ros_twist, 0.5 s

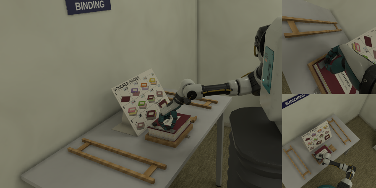R 398 -409 94, -1 -1 -100, 98 20 -1, 15, tips 13 33 123, 24 65 125, 6 62 125, -10 40 60, -21 40 54. Base. Camera 235 659 696, 25 -90 -36, -97 -23 -9

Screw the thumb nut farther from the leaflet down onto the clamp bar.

twist: {linear: {x: 0.000, y: 0.003, z: -0.001}, angular: {x: -0.01, y: -0.02, z: -1.86}}
gripper: {position: 0.002}
thumb: {thumb_x: -0.001, thumb_y: -0.021, thumb_z: 0.009}
index: {index_x: 0.000, index_y: 0.012, index_z: 0.004}
middle: {middle_x: 0.001, middle_y: 0.009, middle_z: 0.003}
ring: {ring_x: 0.000, ring_y: 0.003, ring_z: -0.004}
little: {little_x: -0.001, little_y: 0.003, little_z: -0.005}
cmd_vel: {linear: {x: 0.000, y: 0.000}, angular: {z: 0.000}}
